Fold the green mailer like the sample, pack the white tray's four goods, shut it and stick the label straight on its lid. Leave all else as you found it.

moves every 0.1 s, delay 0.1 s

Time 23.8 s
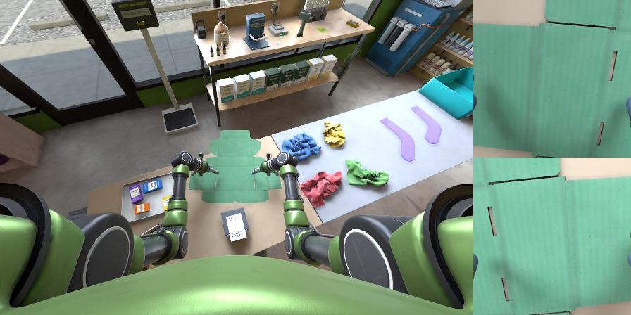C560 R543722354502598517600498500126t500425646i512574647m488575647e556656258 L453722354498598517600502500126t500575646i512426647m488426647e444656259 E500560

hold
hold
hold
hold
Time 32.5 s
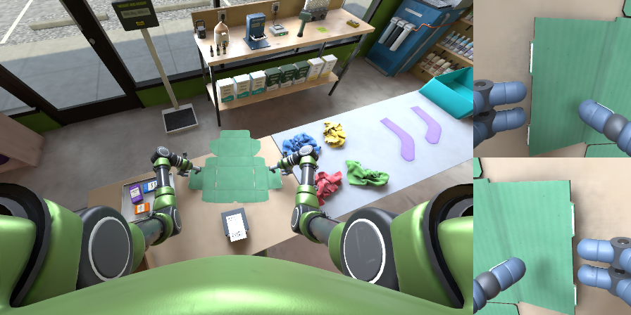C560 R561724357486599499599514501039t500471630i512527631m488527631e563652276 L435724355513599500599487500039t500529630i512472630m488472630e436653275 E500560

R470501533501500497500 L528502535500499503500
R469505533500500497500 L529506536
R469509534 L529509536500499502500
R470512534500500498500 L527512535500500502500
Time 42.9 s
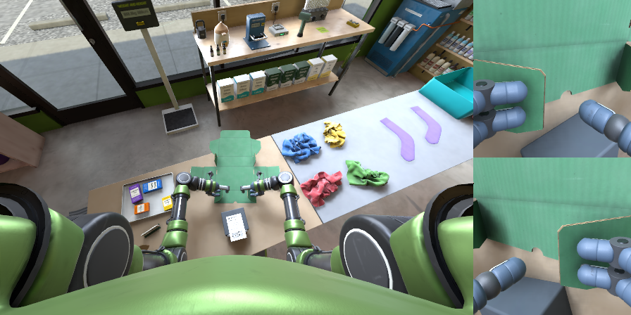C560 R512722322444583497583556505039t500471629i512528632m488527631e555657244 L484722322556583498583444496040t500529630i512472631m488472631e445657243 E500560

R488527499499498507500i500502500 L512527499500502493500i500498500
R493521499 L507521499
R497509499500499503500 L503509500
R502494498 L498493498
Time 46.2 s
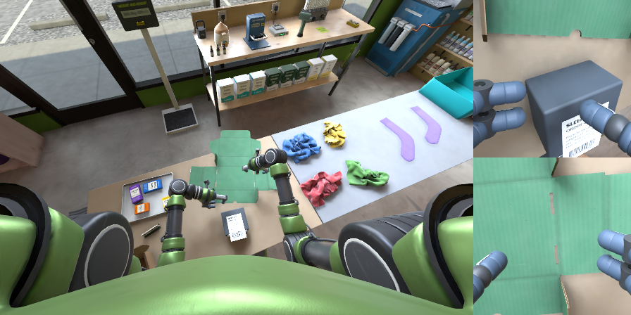C560 R526705349503598519600497500103t500439646i512558647m488558647e555657253 L478710305545588488589455506040t500529630i512472631m488472631e448654226 E500560

Rt500491499i500511499m500511499
hold
hold
R500516499 L500509499
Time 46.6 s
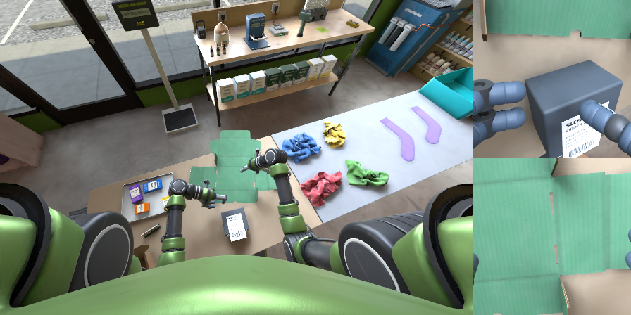C560 R526705349503598519600497500126t500425646i512574647m488574646e555657253 L478710305545588488589455506040t500529630i512472631m488472631e448654226 E500560

R500533498 L500518499
R501547498 L500526500499500500500
R501551498500501500500 L500529500
R501547498 L500528500
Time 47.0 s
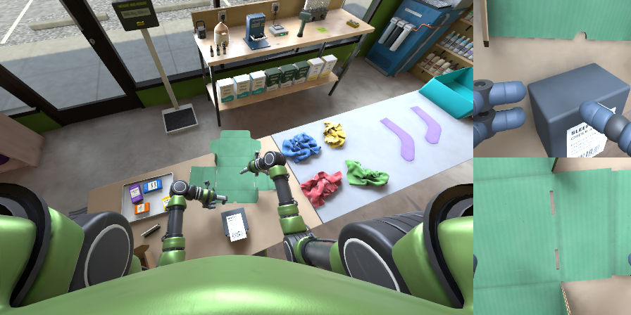C560 R526714349503598519600497500126t500425645i512574646m488574646e555657253 L478716305545588488589455506040t500529630i512472631m488472631e448654228 E500560

R501540499 L500526499
R500531499 L500518499
R500524499 L500510500
R500520499 L500502506
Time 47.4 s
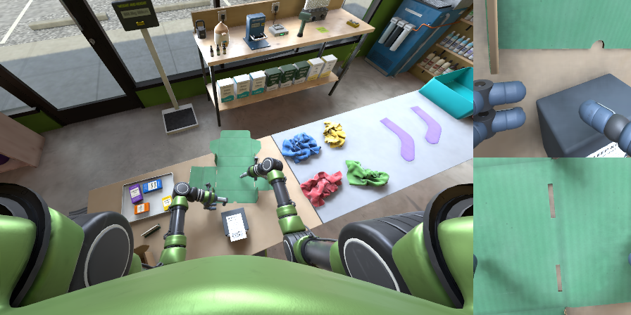C560 R526727349504598519600497499126t500425645i512574646m488574646e554657254 L478723305545588487589455507040t500529630i512472631m488472631e447655229 E500560

R500518498 L500495513
R500513499 L500488517499500500500
L500482518
Rt500502501 L500479520
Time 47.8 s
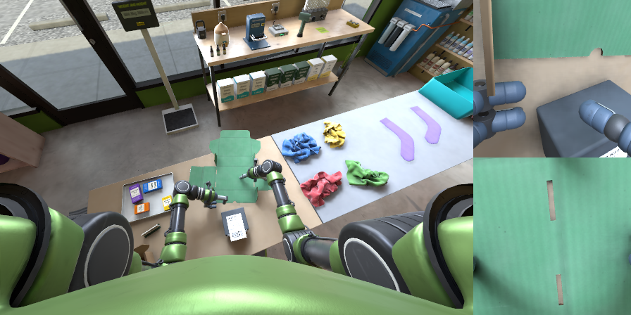C560 R526731350502598520600498499126t500423645i512574646m488575646e554657256 L478722309545588487589455507040t500529630i512472631m488472631e447656234 E500560

Rt500502501 L500478522498500500500
R501510497499500499500t500503501 L500479526
Rm500498501 L500481527
L500484529499500500500i500501499
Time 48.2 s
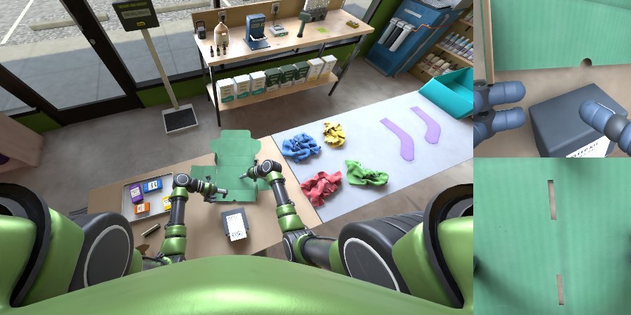C560 R526731350502598520600498498126t500424645i512574646m488575646e555657256 L478715316545588485589455508040t500529630i512472631m488472631e446656240 E500560

Rt500503501 L501487531
Rm500497502 L501491532499501500500
Rm500496502 L501495533499501500500
Rt500503502 L500499533498501499500
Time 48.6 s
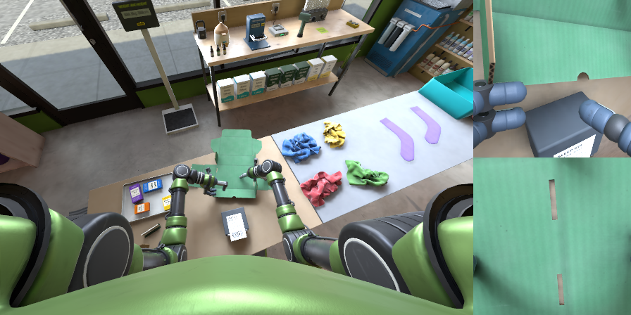C560 R526731351502598520600498497126t500424645i512574646m488576646e555657256 L478711325545588484589456509040t500529630i512473630m488472631e445657249 E500560

R502510495t500504502 L500503533
Rm500495502 L500507533498501499500i500497502
L501508530
L501498521i500494503
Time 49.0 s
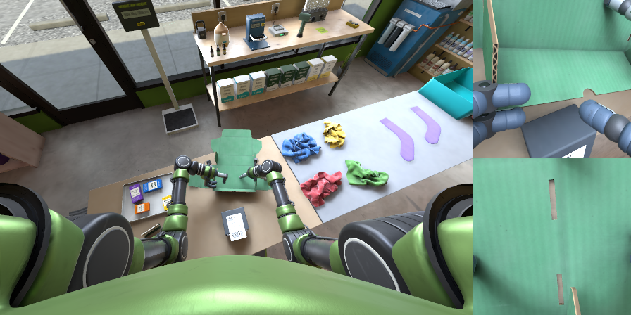C560 R526731351502598520600498497126t500424645i512574646m488575646e554657256 L478711335545588483589456509038t500529630i512476628m488472631e444656260 E500560

Rm500495502 L501485511499500499500
Rt500505502m500494502 L501473504i500494503
L501469502
L501475503501500500500
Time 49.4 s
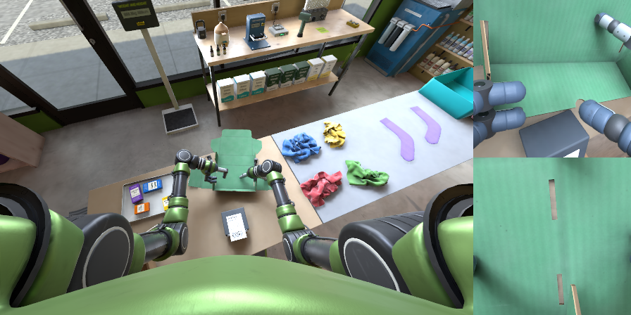C560 R526731350502598520600498497126t500424645i512574646m488576646e555657256 L478707339545587482589456509041t500529630i512470632m488472631e444656262 E500560

Rm500493503 L502484507i500501499
L503494516504501501500i500503499
Rt500506502 L504500526506501502500
L505505543511501504500i500502499
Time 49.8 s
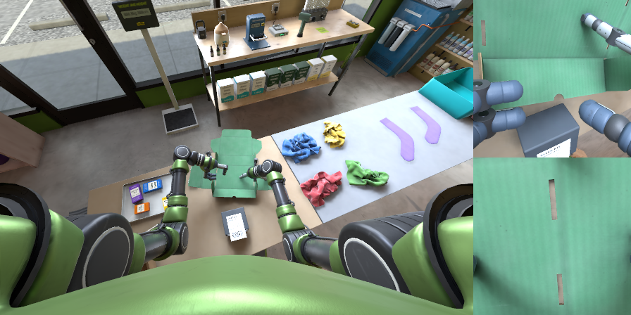C560 R526731350502598520600498498126t500424645i512574646m488576646e555657256 L479702342545588484589456508041t500529630i512471631m488472631e444656264 E500560

Rt500506503m500492503 L506506558515501505500
L506506571519501506500
L505505578521501507500
Rm500491504 L504505579522501507500
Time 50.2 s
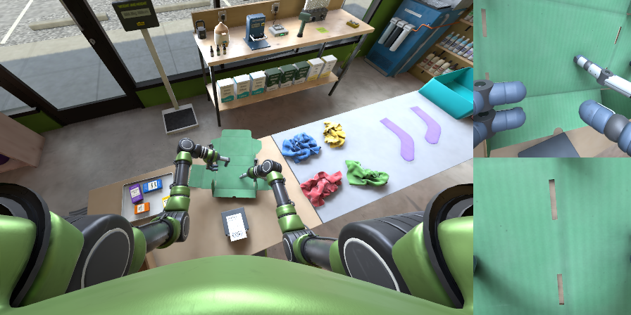C560 R526731350502598520600498498126t500424645i512574646m488575646e555657256 L480704360540592497592460500040t500529630i512472630m488472631e444653278 E500560

Rt500507503 L503506576522500507500
L501510566520499505500
Rm500490503 L501514555518499504500
L499520541516499503500
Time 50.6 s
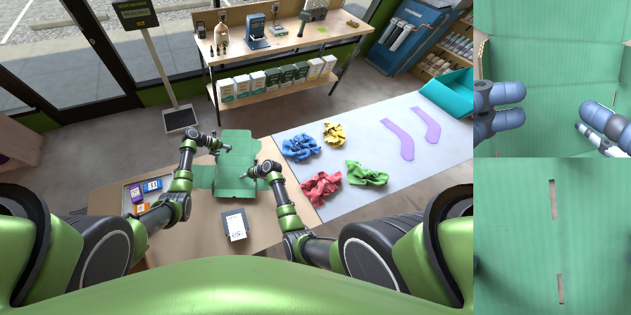C560 R526731350502598519600498498126t500424646i512574646m488575647e555657255 L481706384534592518594467492040t500529630i512472630m488472631e445647291 E500560

L498525531515498503500
L496531522514498502500
Rt500508502m500489504 L495535514514498501500
L493536506512499500500
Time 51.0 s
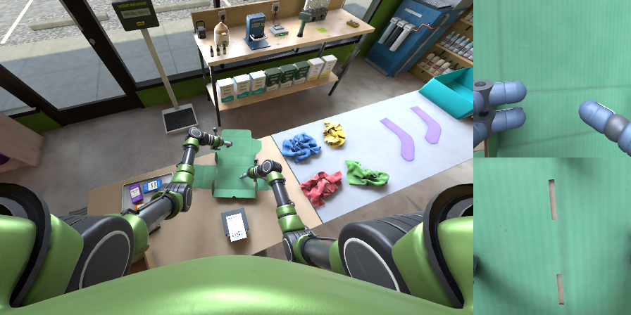C560 R526731350502598520600498498126t500424645i512574646m488575646e554657255 L480714394531589533595471488040t500529630i512472630m488472631e445645296 E500560

L493534499510499500500
Rt500508503m500488504 L495521491507499500500
L498508485505500499500
L500494482504501498500
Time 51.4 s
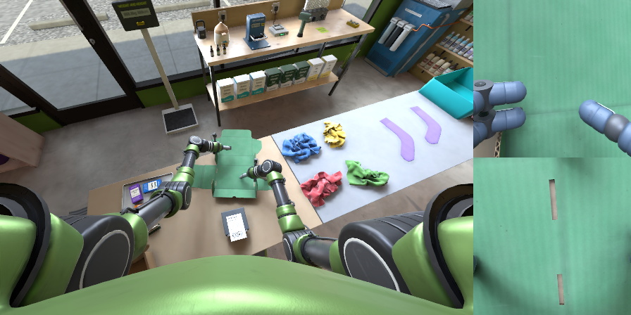C560 R526731350502598519600498498126t500424645i512574646m488576646e555657255 L479724394531585542595472486040t500529630i512472630m488472631e445646294 E500560

Rm500487505 L500484482505502497500
Rt500509504 L500480481506502496500
L500479479506502496500
L500479478506502495500
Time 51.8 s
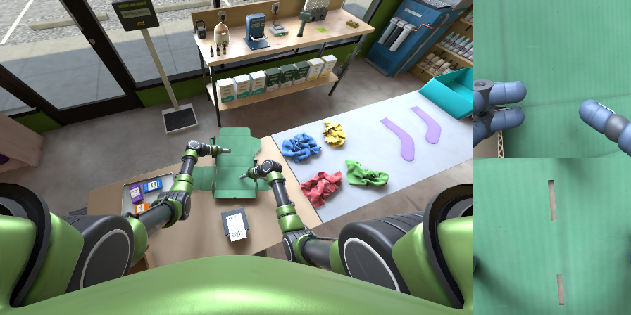C560 R526731349502598519600498500126t500424645i512574646m488575646e555657255 L478720389535581547594470482041t500529630i512472630m488471631e444650284 E500560

Rm500487504 L500481476506502496500m500502499
Rt500510504 L501483474506502496500
R502510498m500486504 L501485472507502496500m500503498
L500488471507503495500
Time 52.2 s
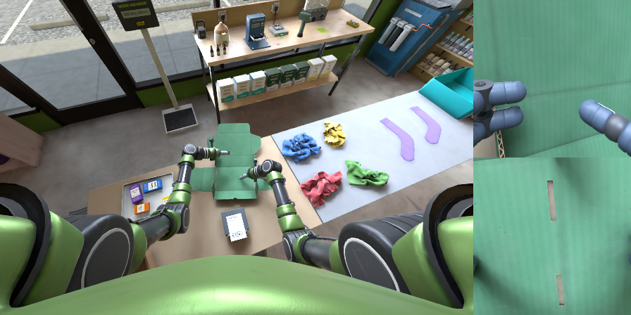C560 R526731349502598519600498501126t500424645i512574646m488575646e555657256 L478714384539577551592468478041t500529630i512472630m488470632e444653277 E500560

L500491470506503495500m500503498
Rt500511504 L500494469505502496500m500503498
Rt500511505m500486505 L501497469
Rt500512505 L501501468
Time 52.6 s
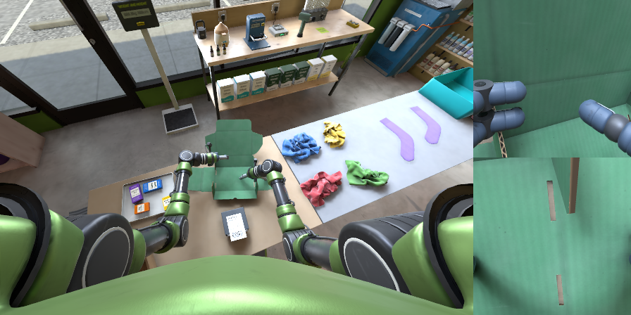C560 R526731350502598519600498502126t500424645i512574646m488575646e555657256 L478710374545570555589465472040t500529630i512472630m488472630e444656264 E500560

Rm500485505 L501504469500500499500m500502500
L501508469
L501510472m500500501
Rt500512504 L501509479
